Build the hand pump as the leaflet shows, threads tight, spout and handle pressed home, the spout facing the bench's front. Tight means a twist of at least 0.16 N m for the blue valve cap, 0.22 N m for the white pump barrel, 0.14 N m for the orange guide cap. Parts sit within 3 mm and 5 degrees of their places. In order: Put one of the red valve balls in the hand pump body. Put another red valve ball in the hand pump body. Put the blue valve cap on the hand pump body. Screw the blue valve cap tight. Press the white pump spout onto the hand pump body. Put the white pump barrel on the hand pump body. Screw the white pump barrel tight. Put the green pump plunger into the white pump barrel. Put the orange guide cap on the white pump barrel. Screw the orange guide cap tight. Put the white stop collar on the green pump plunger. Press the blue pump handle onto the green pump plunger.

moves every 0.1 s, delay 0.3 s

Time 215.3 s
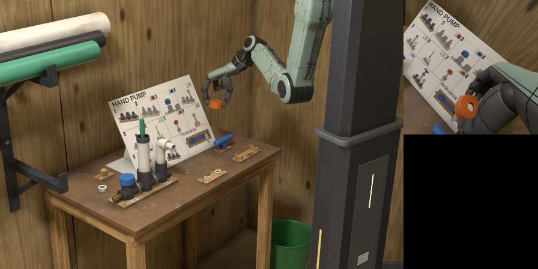C524 R512704799491599492408495539045t519525648i530588650m507589650r487552567e574663715

R474477461501482502500
R471478461500482502500
R470481461501482501500
R468483461501481501500
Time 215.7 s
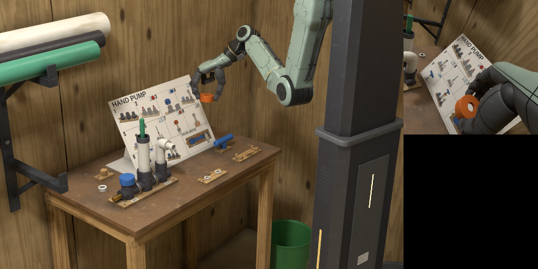C524 R503692782490599492401491512045t519525648i530588650m507589650r487552567e572663712

R467485461501481501500
R467487461502482501500
R466489460502482500500t501529492
R464491461502482500500
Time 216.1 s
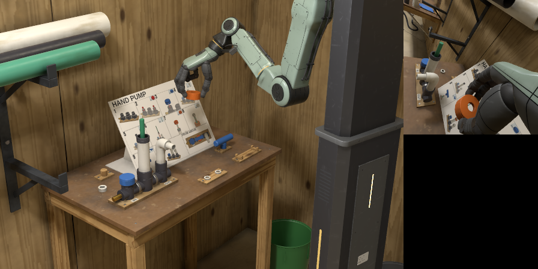C524 R490683764491599492402490484045t519525648i530588650m507589650r487552567e568663712

R464494461502482500500
R464497461502482499500
R464499461502482499500
R464501460502482499500
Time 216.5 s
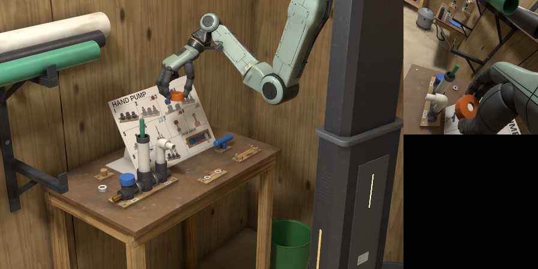C524 R475678747494600494410492457045t519525648i530588650m507589650r487552567e559661713

R466504462502483499500
R469507465503484498500
R477508474502488499500
R486506483501492500500
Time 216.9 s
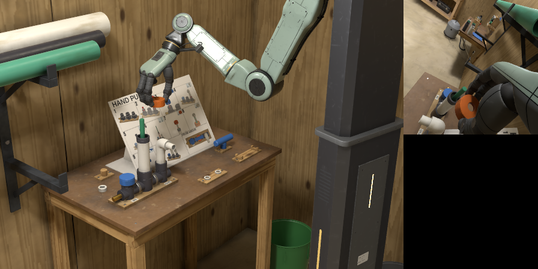C524 R460678729497600497425496434045t519525648i530588650m507589650r487552567e547657713

R494503492
hold
hold
hold
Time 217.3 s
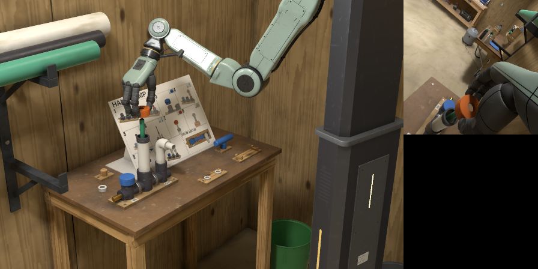C524 R450681718501600500439501421045t519525648i530588650m507589650r487552567e537653712

R500503500
R500506500500500501500
R502509500501500502500
R503511500
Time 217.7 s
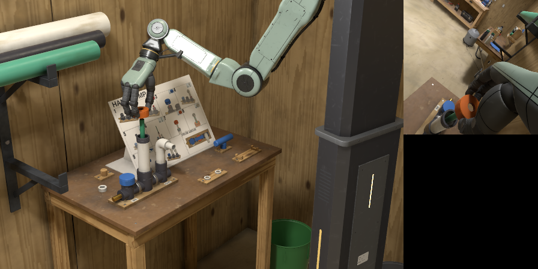C524 R449681717500600500440500420045t519525648i530588650m507589650r487552567e537653711

R502511500501500501500
R501510500501500501500
R500509500
R500507500
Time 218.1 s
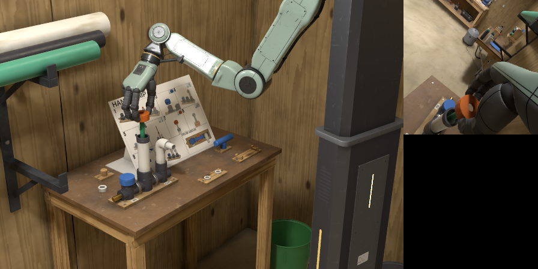C524 R450685717498600501440500420045t519525648i530588650m507589650r487552567e539655710

R500505500
R500504500
hold
hold
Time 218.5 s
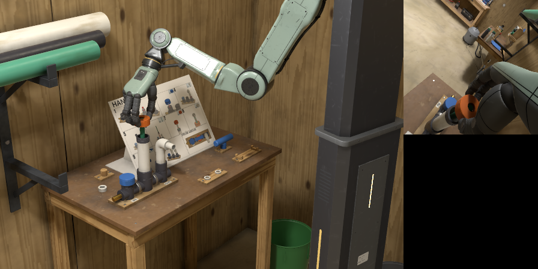C524 R450689717497600502440500420045t519525648i530588650m507589650r487552567e541656710

Rt500529492m501483494
hold
R500500500
R500504500
